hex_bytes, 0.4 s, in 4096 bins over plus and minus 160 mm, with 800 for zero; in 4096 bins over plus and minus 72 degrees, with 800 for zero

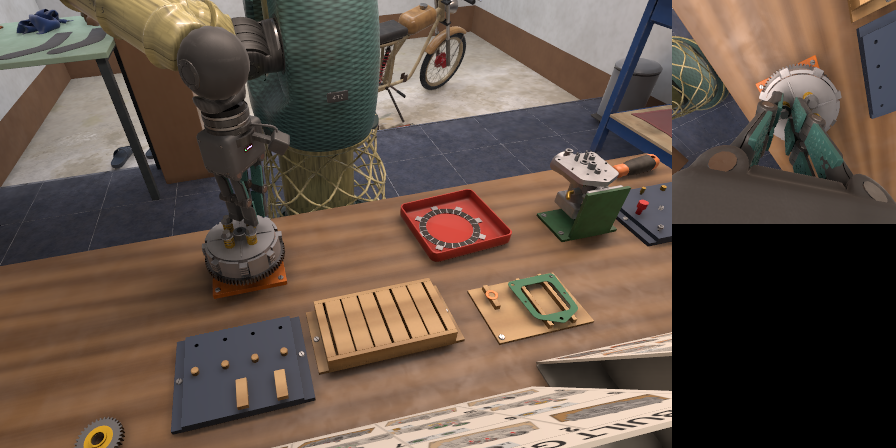R -159 417 534, 0 100 0, -48 1 -88, 15. Base. Camera 529, -3 65 76, 100 4 0

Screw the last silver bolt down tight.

8037F279D8047FE613DDB800800800
